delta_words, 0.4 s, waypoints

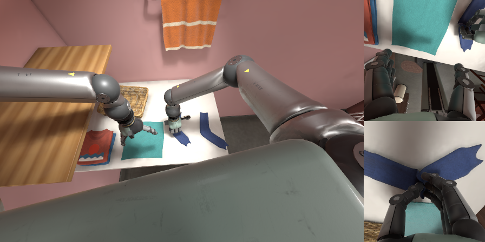R -43 765 358, 0 100 0, 31 0 -95, 1, tips 0 -11 146, 23 3 147, 0 8 148, -23 4 147. L -202 570 230, 0 100 0, 97 0 24, 126, tips 0 76 145, 23 -74 147, 0 -74 147, -23 -74 147. Base. Camera 798, 0 88 48, 100 0 0

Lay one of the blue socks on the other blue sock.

R left 1 up 17 away 3 ccw 1 close 1t500515494i500494497m500491496r500495497 L near 1 tipaway 0 B500500500
